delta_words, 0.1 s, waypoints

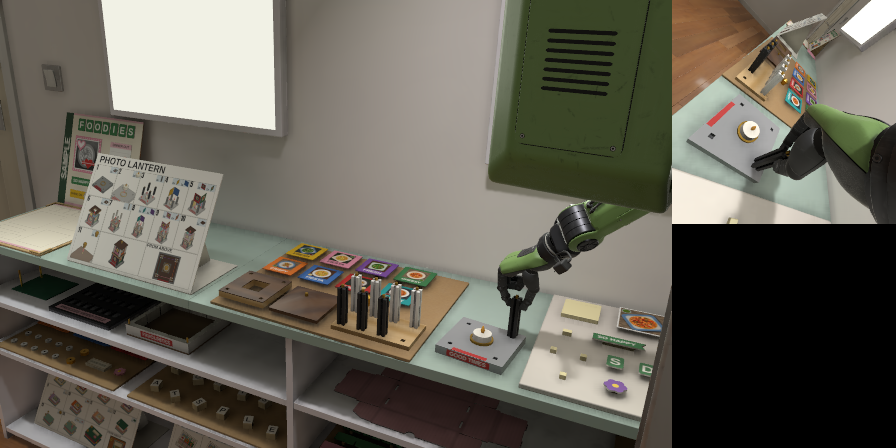R 375 583 1113, 12 98 16, -80 0 59, 5, tips 15 33 125, 16 62 126, 6 44 67, -10 41 60. Base. Camera 685, 0 35 94, 100 -1 0

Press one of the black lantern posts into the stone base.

R right 0 tipright 1 close 5t501505499i500496498m500500500r500499501 B500500500
